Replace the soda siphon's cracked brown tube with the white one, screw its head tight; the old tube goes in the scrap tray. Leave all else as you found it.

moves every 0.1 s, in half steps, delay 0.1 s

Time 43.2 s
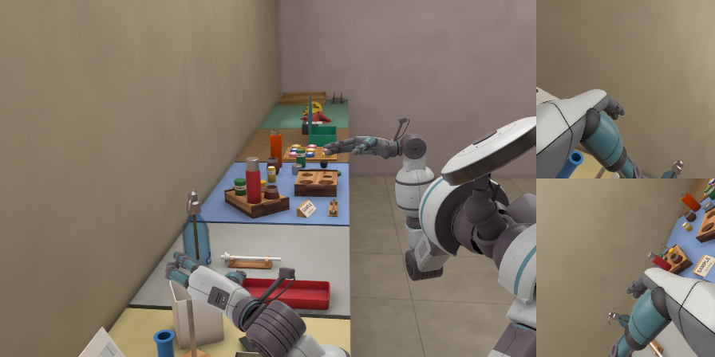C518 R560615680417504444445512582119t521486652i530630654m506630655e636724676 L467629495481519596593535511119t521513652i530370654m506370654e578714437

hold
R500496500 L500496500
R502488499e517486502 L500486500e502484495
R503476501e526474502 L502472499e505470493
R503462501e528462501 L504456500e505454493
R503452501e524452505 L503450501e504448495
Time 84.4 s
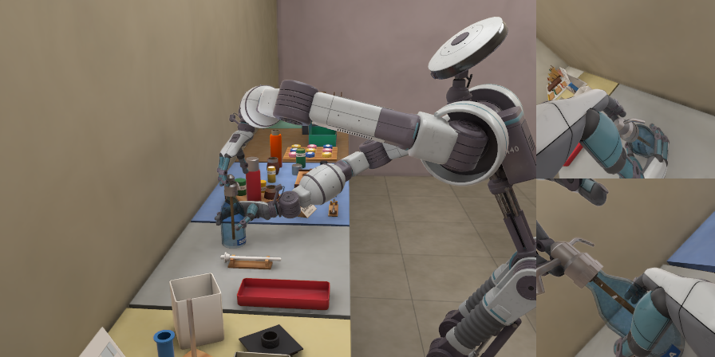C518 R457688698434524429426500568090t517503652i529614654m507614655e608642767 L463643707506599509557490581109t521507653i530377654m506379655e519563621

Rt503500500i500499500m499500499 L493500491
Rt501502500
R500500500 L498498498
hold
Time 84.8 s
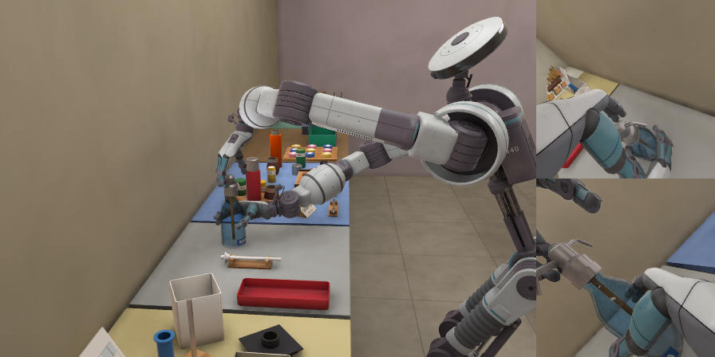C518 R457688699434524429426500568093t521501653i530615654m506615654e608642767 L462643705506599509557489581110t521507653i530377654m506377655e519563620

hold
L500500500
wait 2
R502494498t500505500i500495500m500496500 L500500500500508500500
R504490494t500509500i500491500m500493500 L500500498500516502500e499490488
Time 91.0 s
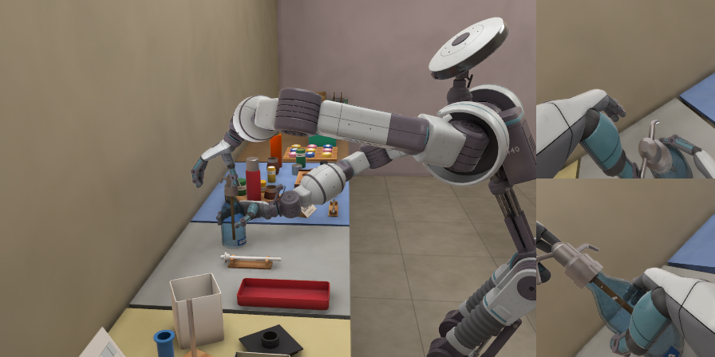C518 R458688698434524429426499567075t524511653i531605654m507607654e608642767 L450644693500600500599500486111t520508653i530377654m506377655e518563586

L519504574t503504500e496494562
L496502582t503503500e495500576
L469506576t504501500e494510580
L444502560t505498501e495514574
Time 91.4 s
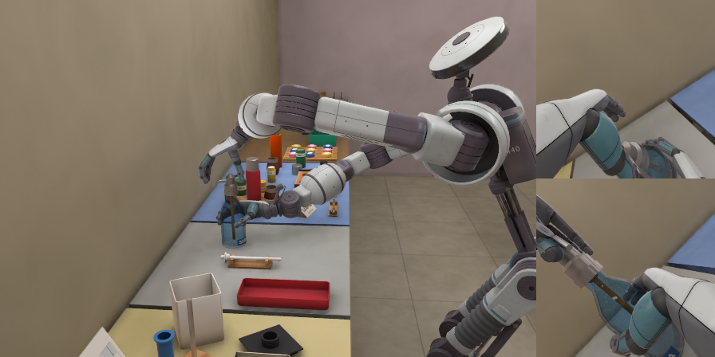C518 R458688698434524429426499567075t524511653i531605654m507607654e608642767 L453644706500600500599500486115t519512652i530377654m506377655e517563599

L425504535t505496501e496520560
L417502506t505494502e496522534
L423504477t503492502e496520506
L437504451t501492502e496514478
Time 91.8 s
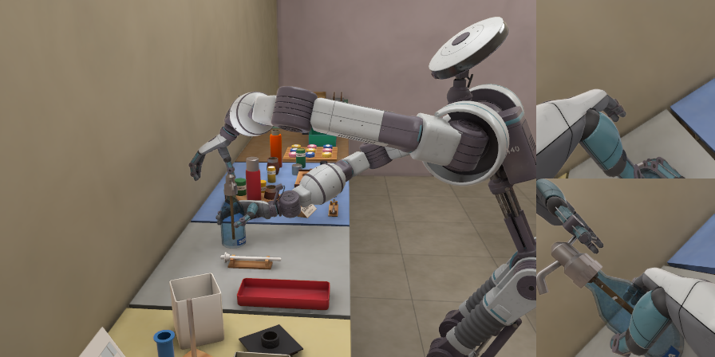C518 R457688698434524428426499567075t524511653i531605654m507607655e607642767 L439644712501600499599499486116t525513652i530377654m506377655e516567607

L459500433t499492502e500500448
L484502421t497492502e501494430
L513500425t495493502e504488418
L539502435t493496501e510484416
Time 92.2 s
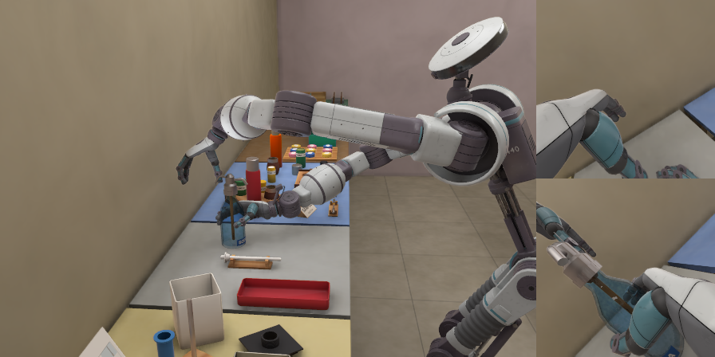C518 R457688698435524428426499567075t524511653i531605654m507607655e607642767 L433644699500600500599500487107t527505654i530377654m506377655e517566595

L559504454t493500500e509488428
L574502481t493503499e510484451
L573502511t494505498e507482480
L565502541t496507498
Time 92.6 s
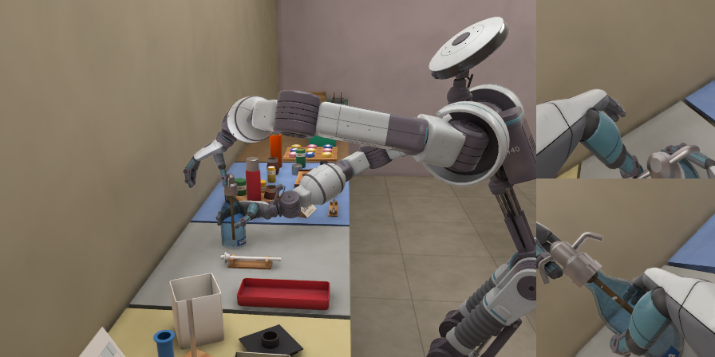C518 R458688697434524428426499567075t524511653i531605654m507607655e608642767 L446643691499600500599501487103t520500655i530377654m506377655e519563585

L546504561t499508497
L523506578t502509498
L498504578t504508498e495500572
L481504567t506507499e495504570
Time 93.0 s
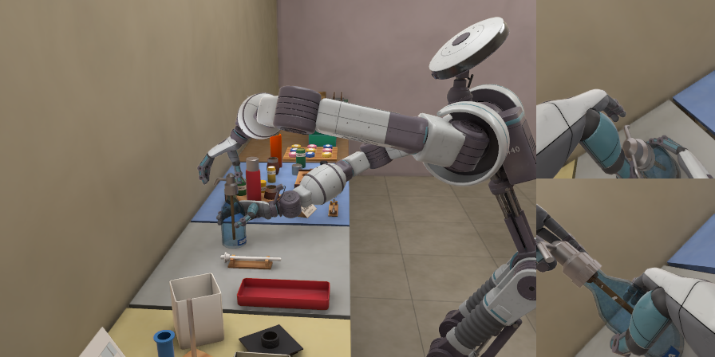C518 R458688698434524429426499568075t524511653i531605654m507607655e608642767 L454643703500600500599500486109t515506653i530377654m506377655e518563595

L470502550t508504500e498504554
L468504532t508500501e499506538
L477504516t508497501
L492504503t507495502
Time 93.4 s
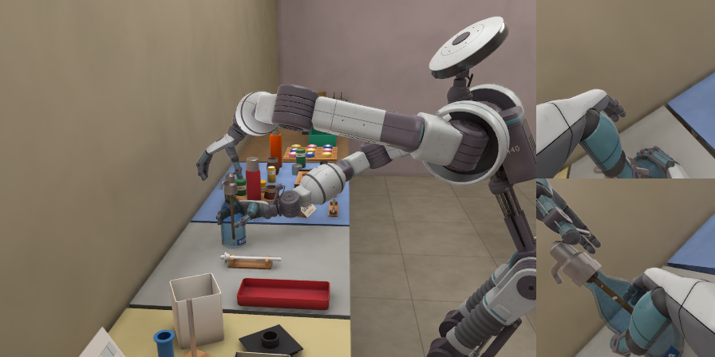C518 R457688699434524429426499567075t524511653i531605654m507607655e608642767 L449643711500600500599500486117t520514651i530377654m506377655e517564603

L513504491t505494502
L534502474t503494502
L545502455t500496501e506484442
L547502437t497498500e507486430
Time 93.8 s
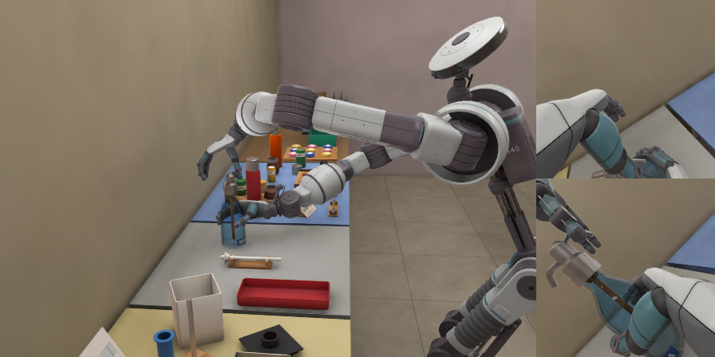C518 R457688698434524429426499567075t524511653i531605654m507607655e608642767 L453643709500600500599500486111t525508653i530377654m506377655e518562596

L534502442t496500500e506492438
L516502469e504494468
Le501500492
hold
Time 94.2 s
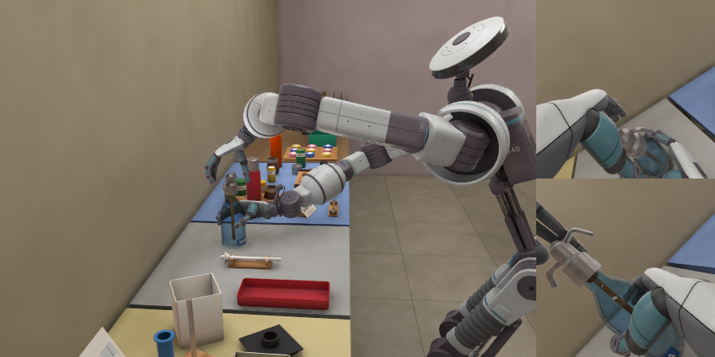C518 R458688698434524429426499568075t524511653i531605654m507607655e608642767 L460643699499600500599501486110t521507653i530377654m506377655e519561588

hold
hold
hold
hold
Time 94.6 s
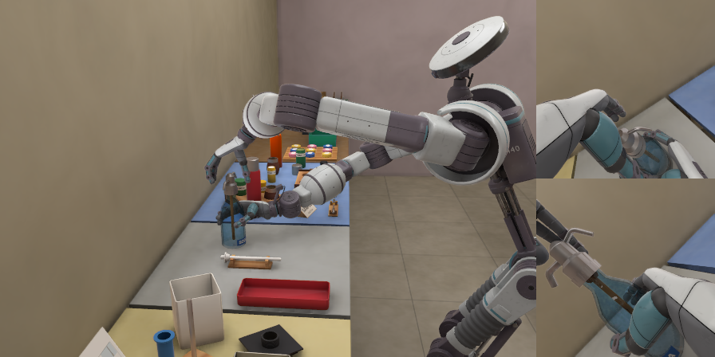C518 R457688698434524429426499568075t524511653i531605654m507607655e608642767 L460643700500600500599500486110t521507653i530377654m506377655e519561588

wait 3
L498504500
hold
hold
L496504502
hold
hold
L474502522
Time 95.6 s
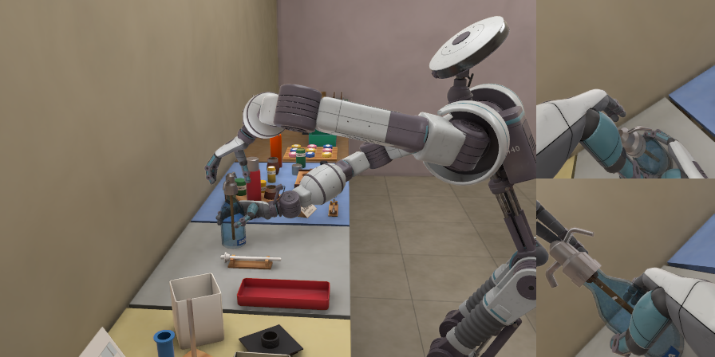C518 R457688698434524429426499568075t524511653i531605654m507607655e608642767 L460643700500600500599500486110t521507653i530377654m506377655e519561588

L455500543500502500500e494506550
L445502562500504500500e493510568
L447504564500504500500e495510570
L440502552500504500500e496514562
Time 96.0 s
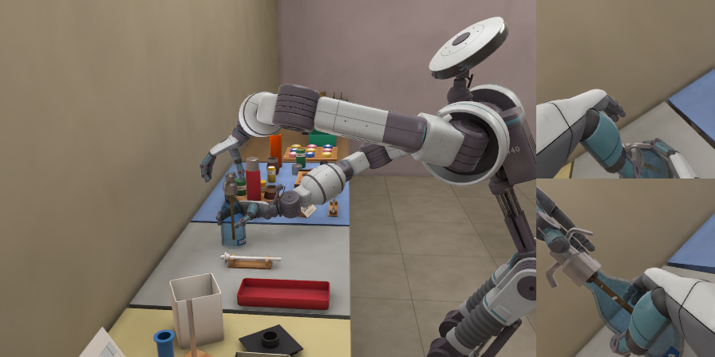C518 R458688698434524429426499568075t524511653i531605654m507607655e607642767 L452643708500600500599500484110t521507653i530377654m506377655e517563600

L432502531500506502500e497518546
L426504503e496522522
L425502481502504500500t501496501e496518504
L439502456502504500500t501494501
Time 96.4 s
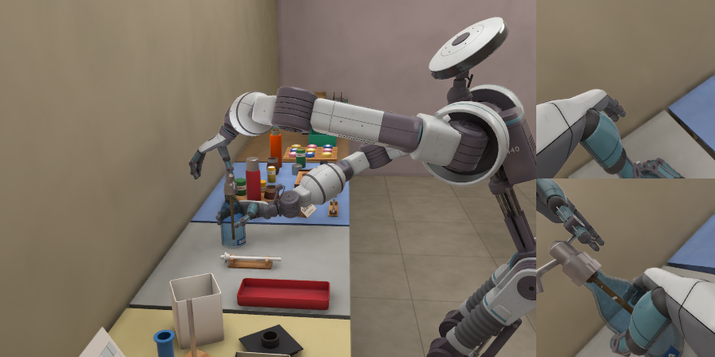C518 R457688698434524429426499567075t524511653i531605654m507607655e607642767 L439643713500600499598500481114t521511652i530377654m506377655e517567607

L458504439502506500500
L487502429t500497500
L509502430500504500500
L534502442500504500500t499500500e507484424
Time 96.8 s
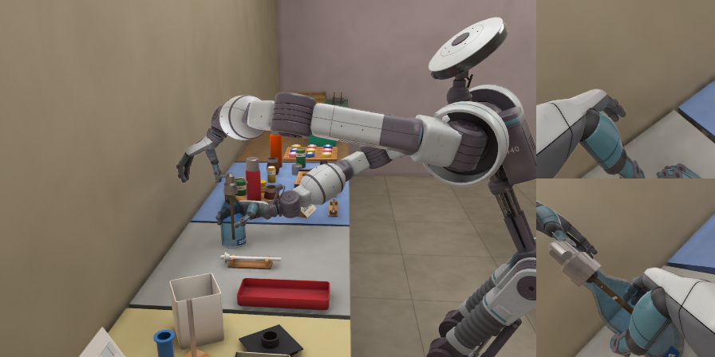C518 R457688698434524429426499568075t524511653i531605654m507607655e607642767 L433643701500600500598500478107t522504653i530377654m506377655e516568594

L553504458500506500500e511482431
L568502481500506500500t499502500e510482451
L572504503t499502500e508486469
L564504531498504498500t499503500e502492502
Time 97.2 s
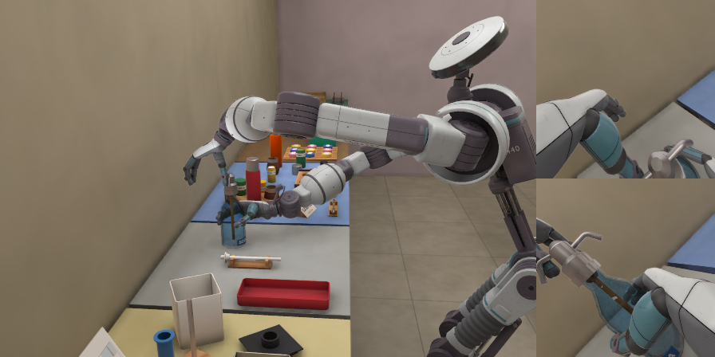C518 R458688698434524429426499568075t524511653i531605654m507607655e608642767 L445643693499600500597501475108t522505654i530377654m506377655e518565583

L552500552500506498500e498490528
L531506568498506498500e494496552
L511504575500504498500e493498566
L489504569500504498500t501500499
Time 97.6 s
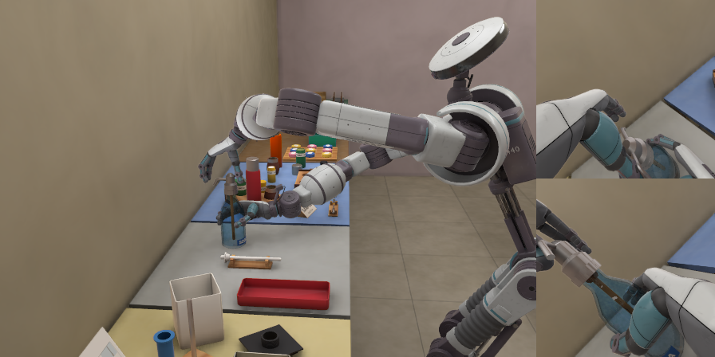C518 R458688698434524429426499568075t524511653i531605654m507607655e608642767 L454643703499600500596500472110t520507654i530377654m506377655e518563591

L476504556
L471504538500502500500
L476504524t501500500
L487504507
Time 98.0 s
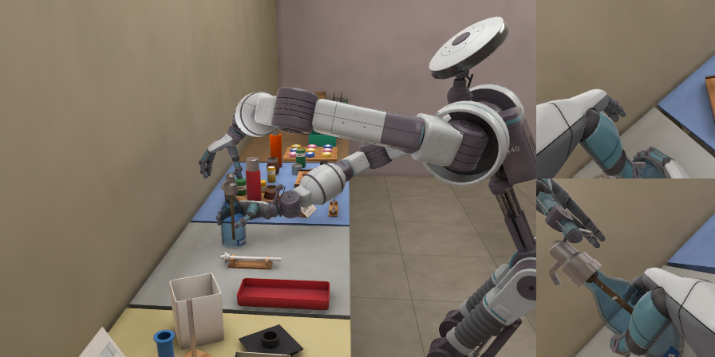C518 R458688698434524429426499568075t524511653i531605654m507607655e608642767 L451643714501600500595499470111t521508653i530377654m506377655e517565601

L502502494t502499500
L522502473e504486468
L539502457t500499500
L543502437
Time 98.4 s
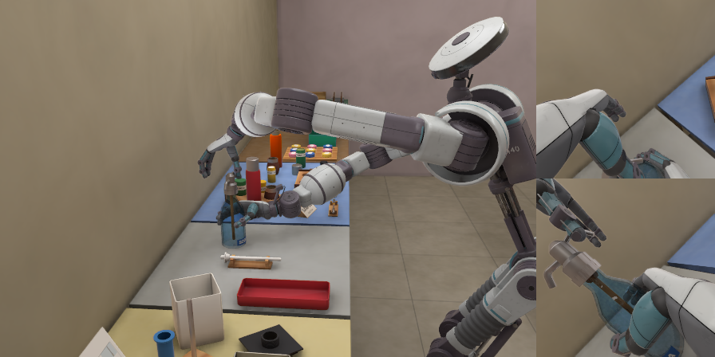C518 R458688698434524429426499568075t524511653i531605654m507607655e608642767 L453643711500600500595500470109t522507653i530377654m506377655e517563595

L533504426t499500501
L518504447
L504504478
hold
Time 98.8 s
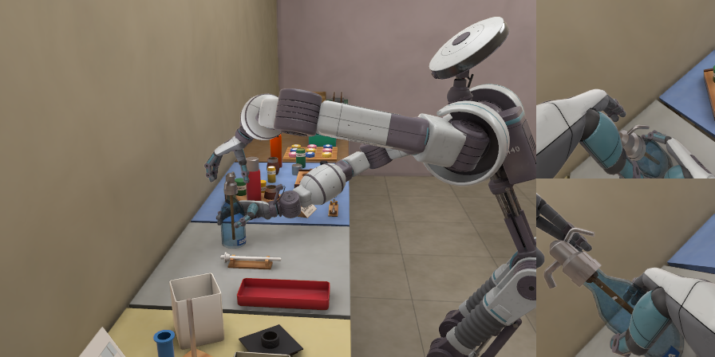C518 R458688698434524429426499568075t524511653i531605654m507607655e608642767 L460643699499600501595501470110t521507653i530377654m506377655e519563583

hold
hold
hold
hold
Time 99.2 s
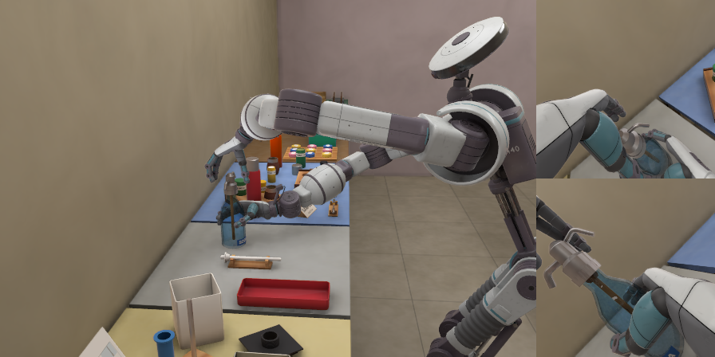C518 R458688698434524429426499568075t524511653i531605654m507607655e608642767 L460643700500600500595500470110t521507654i530377654m506377655e519563584

hold
hold
L498512502500498500500t500498500i500504500m500503500e500498506
L498520504500496500500t500495500i500508500m500507500e499498510
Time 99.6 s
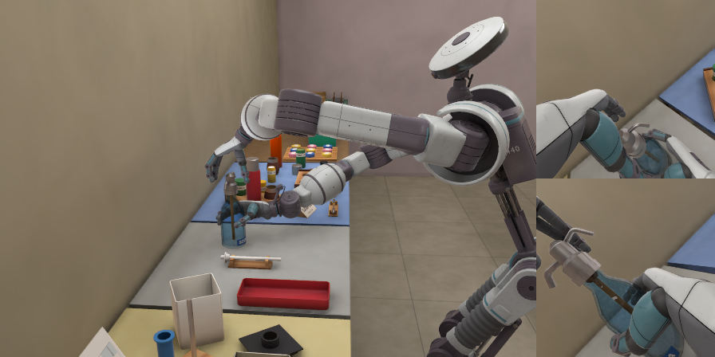C518 R458688698434524429426499568075t524511653i531605654m507607655e608642767 L460643700500600500595500470108t521506654i530378655m506377655e519563584

L498532506500492500500t500492500i500510500m500510500
L496534506500490500500t500490499i500510500m500511500
L496530504500492500500t500491499i500510500m500511500
L496518502500494500500t500491500i500511500m500511500
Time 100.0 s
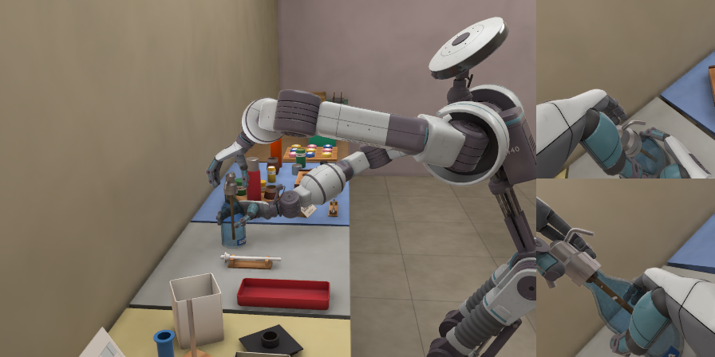C518 R458688698434524429426499568075t524511653i531605654m507607655e607642767 L460649701500600500597500476084t522495653i530391655m506390655e518565587

L498510502t500491500i500511500m500511500
Lt500489500i500511500m500511500
Lt500490500i500511500m500511500
Lt500490500i500511500m500511500
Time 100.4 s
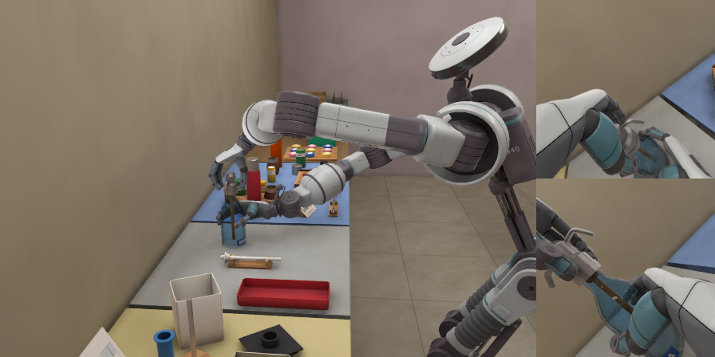C518 R458688698434524429426499568075t524511653i531605654m507607655e608642767 L460650701500600500597500477059t521483653i530405655m506404655e518565587

Lt500490500i500511500m500511500
Lt500490500i500511500m500511500
Lt500490500i500505500m500505500
Lt500501500i500501500m500501500
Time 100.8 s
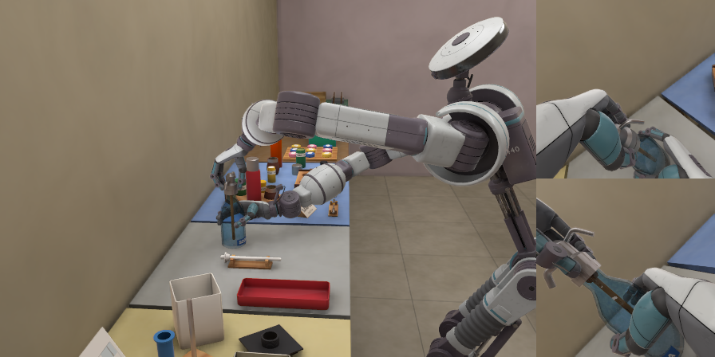C518 R458688698434524429426499568075t524511653i531605654m507607655e608642767 L460650701500600500597500477039t521475654i530416655m506414655e518565587

Lt501487497i500508498m500505498
Lt502472492i499518494m500510496
Lt503462487i499525491m500514494
Lt503463488i499523492m500513495
Lt503468491i500522494m501514496
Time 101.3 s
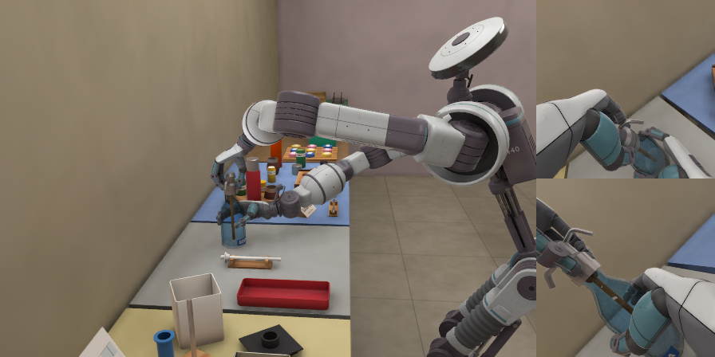C518 R458688698434524429426499568075t524511653i531605654m507607655e607642767 L460650701500600500597500477035t521472653i529417654m506415654e518565587

Lt503474494i500518495m501512497
Lt503473493
Lt502474493i499517495
Lt502475493i499516495m500511496
Lt502476494
Lm500510496
Lt502475494
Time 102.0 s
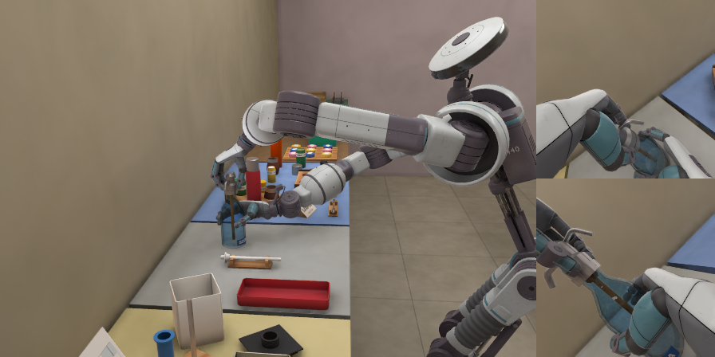C518 R458688698434524429426499568075t524511653i531605654m507607655e608642767 L460650701499600500597501477036t521473653i530418655m506416655e518565587

hold
hold
L498492500t503473493m501510497
L496476500
L496452500t503472492i500518494m501511496e506476496
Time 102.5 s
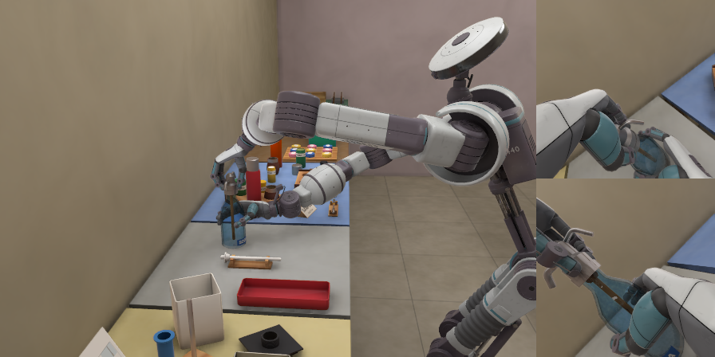C518 R458688698434524429426499568075t524511653i531605654m507607655e608642767 L460649701500600500597500477036t521473653i530418654m506416655e518565587

L491440489500498500500t503468491i499520494m500513496e509470491
L477452456500492500500t504465489i499522492m500514495e511480465
L462480419498488498500t504463488i499524492e510498443
L447500392500484498500e511508429
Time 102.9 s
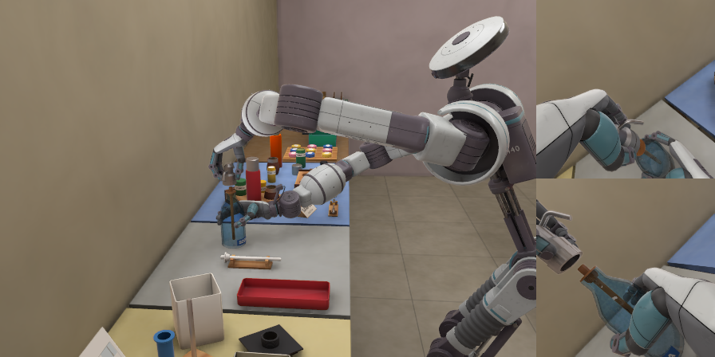C518 R458688698434524429426499568075t524511653i531605654m507607655e608642767 L457639695499600500598501480035t521473653i530418654m505416655e520561580

L444510386500482500500t504464489i500523492e513510427
L446524384500482500500e513516431
L450534390500482500500t503466490i499522493e513524435
L451552398498484500500t503468490i499521493m501513495e510530445
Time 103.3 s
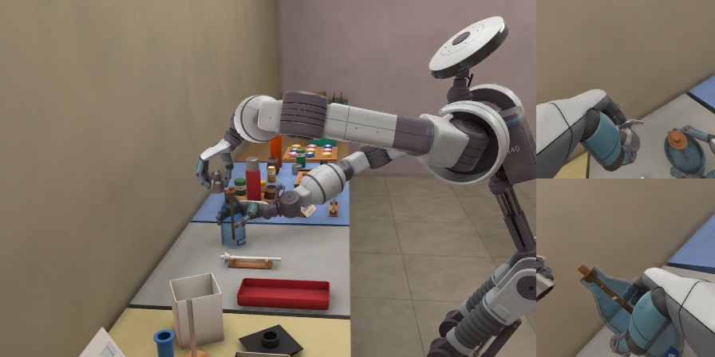C518 R457688698434524429426499568075t524511653i531605654m507607655e608642767 L447641673500600500600500492035t521472653i531418655m505416655e522564566

L454570407498486500500t503469491i499520493e507532456
L459588421500488500500m501512496e502538468
L467606431500488500500t503470492i499519494e500542478
L472612442500490500500e497548486
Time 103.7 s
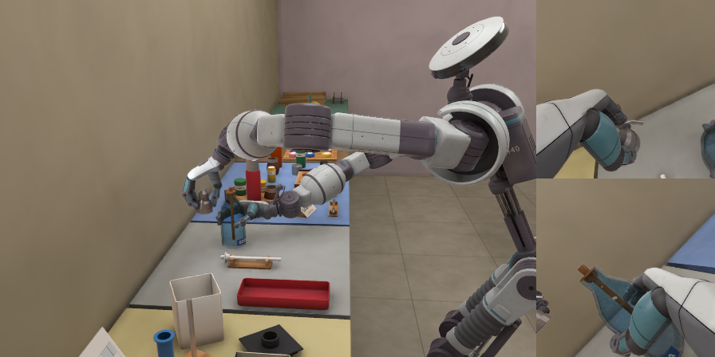C518 R457688698434524429426499568075t524511653i531605654m507607655e608642767 L439656654500600500600500501035t521473653i530418654m506416655e523572559

L474612446498492500500e497546490
L474614446500492500500e494544498
L476612448500492500500e494548500
L477604456500492500500e496564494
